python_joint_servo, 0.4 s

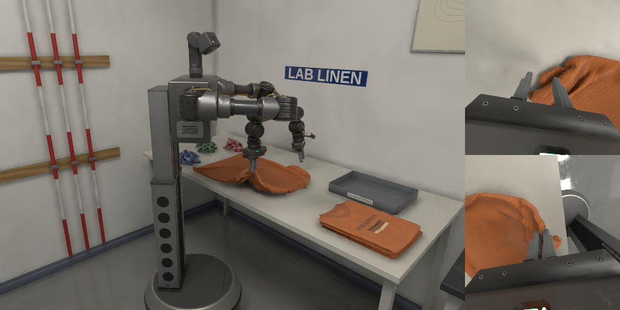R joints 89 -3 -107 122 -76 -10 78, 329 -22 147, 0 0 -100, -71 -71 0, 5. L joints 86 35 -118 74 -51 -5 -67, 635 351 82, 23 2 -97, -31 -95 -9, 40. Torso joints 824. Base. Camera 295 -1522 736, -4 95 -32, 100 5 1
right.servo_j([1.551, -0.047, -1.871, 2.124, -1.327, -0.170, 1.370])
right.gripper.move(0.005)
left.servo_j([1.505, 0.607, -2.058, 1.293, -0.889, -0.082, -1.175])
left.gripper.move(0.040)
torso.move(0.824)
base.move(0.000, 0.000, 0.000)

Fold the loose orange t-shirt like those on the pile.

right.servo_j([1.551, -0.046, -1.871, 2.124, -1.327, -0.170, 1.369])
right.gripper.move(0.007)
left.servo_j([1.499, 0.583, -2.123, 1.222, -0.826, 0.045, -1.487])
base.move(0.000, 0.000, -0.001)
